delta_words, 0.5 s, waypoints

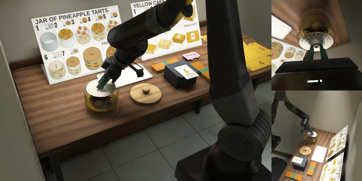R -111 610 792, -55 83 5, -10 -1 -100, 21. Base. Camera 739, 3 63 78, 100 -4 0

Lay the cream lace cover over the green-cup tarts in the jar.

R down 32 tipaway 0 close 2 B500500500
